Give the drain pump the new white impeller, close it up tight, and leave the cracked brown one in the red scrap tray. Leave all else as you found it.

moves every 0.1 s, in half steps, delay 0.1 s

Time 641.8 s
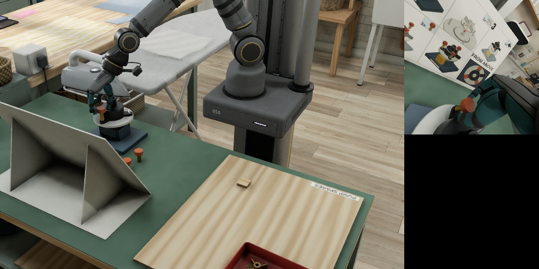C532 R428669554501600502421502439018t512518605i513560606m505537560e508582601

R496494498494376499500
R496494498494368499500
R498496499495366497500m500499501
R497498501496364498500
R499500502499366497500
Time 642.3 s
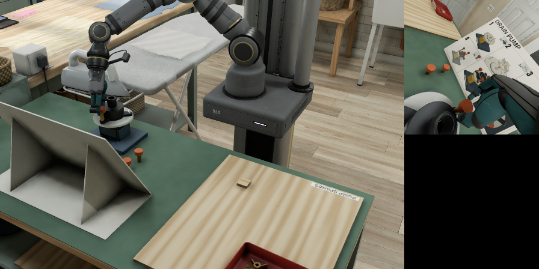C532 R427668553499600500511500401018t512518605i513560606m505537562e487600616

R499500502499372497500
R502500501501392498500
R501502503501420498500
R501502503501454498500
R501500503
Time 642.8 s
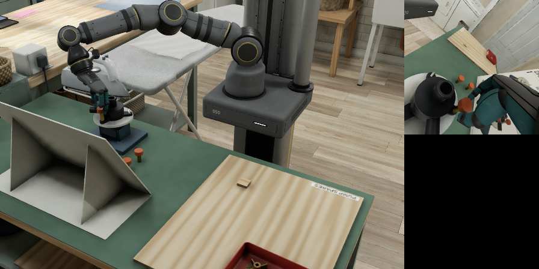C532 R427668553499600499575500433017t512518605i513560606m505536562e476619602

R502500501501494498500
hold
hold
Rt501505500i500496500
Rt501506500i500494500
Rt500506500
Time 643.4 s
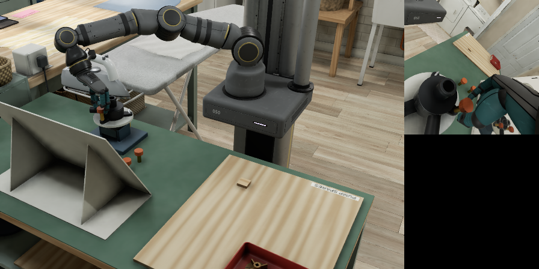C532 R427668553500600500576500435016t512519605i513559606m505536562e476620601

Rt500503500i500499500
R500498500500502500500t500505498i500494498
R501498498500506500500t501510497i501489497m500500498
R501498498500524500500t501514496i502485496m500500497
R500498500500548500500i502486496
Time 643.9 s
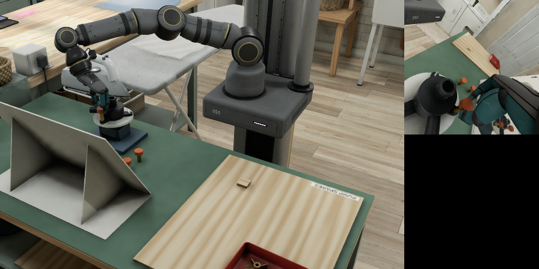C532 R427669553500600500574500432010t512523604i513555605m505536561e476619602

R500498500500582500500t501512497i501489497m500500497e531428584
R500498500500610500500t502508498i501493498m500500497
R500498500500628500500t502509498i501492498
R502498501500634500500t502511497i502490497m500500497
R502500501500634500500t501513497i501489497
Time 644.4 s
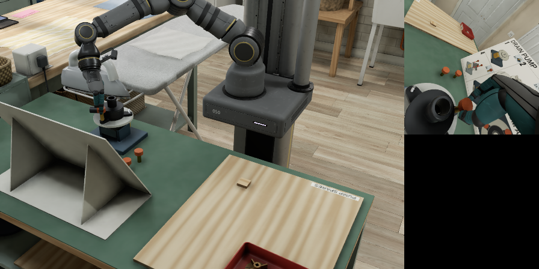C532 R427668553500600501507501400011t512522604i513555605m506537557e487600617

R502500501500634500500t502514496i502488496m500500497
R502500501500630500500t503515496
R502502501502624501500m500501498
R500500500501614503500t504514496
R501498498499602502500i501487496
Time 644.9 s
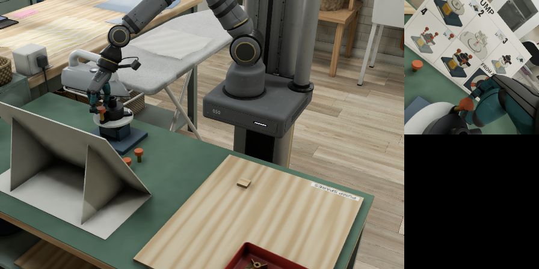C532 R427669554501600501424502435010t511524604i513555605m506537553e505584605

R501498498499594502500e558484408
R501498498499594502500
R499498497502600501500
R499498497503608504500
R499496497503620504500
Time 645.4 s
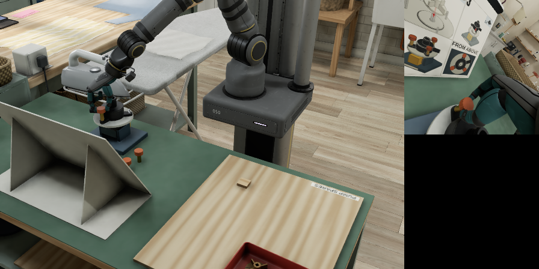C532 R428669554502600499400502501010t512524604i512555605m506538553e515583586

R497496496503628504500
R497496496504634502500
R497498496504634502500
R499498497502634501500
R499498497502628501500
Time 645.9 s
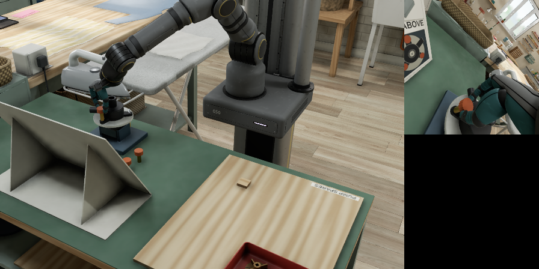C532 R428669554501600500435501576011t511523604i513555605m506537553e513592571

R499498497502608501500
R499498497503582499500
R499498497501546498500
R498498499501522498500t505514496
R498498499500506500500
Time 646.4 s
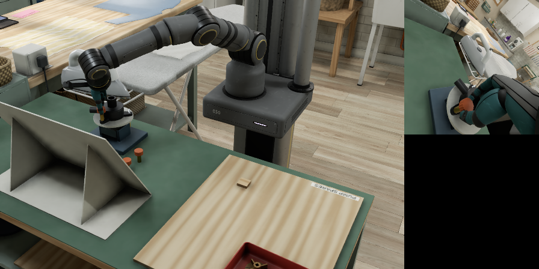C532 R428669554500600500495500600011t511523604i513555605m506537553e500610564

hold
hold
R498498499500498500500t503509498i501492498
R498498499500494500500t501502500i500498500
R498498499500476500500t500499500i500501500
R498498499500452500500t500499500i500501500
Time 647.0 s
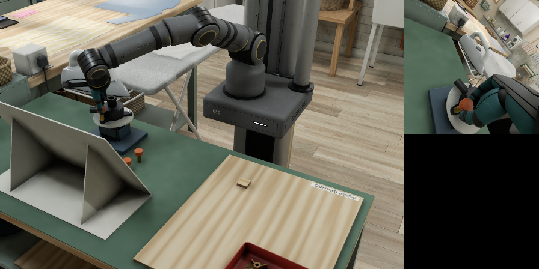C532 R428669554500600500494500600012t511522604i512556605m506537553e500609564

R498498499500418500500t500498500i500502500e555426520
R500498500500390500500t500498500i500502500
R500498500500372500500t500498500
R503498499500366500500
R501500498500366500500
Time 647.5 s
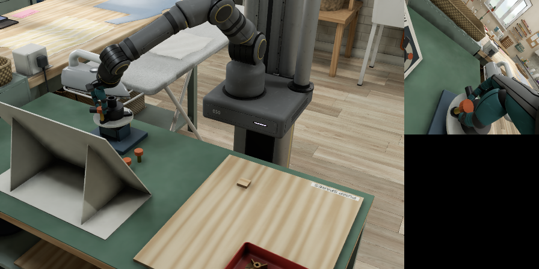C532 R427669554501600500433500574016t511519604i512559605m506537553e510595569

R501500498500368500500t501499500i500501500m500499503
R500500500499374502500m500499506
R500500500497382501500m500499506
R499498502497392501500t501500500m500500505
R497498501500402500500m500500502
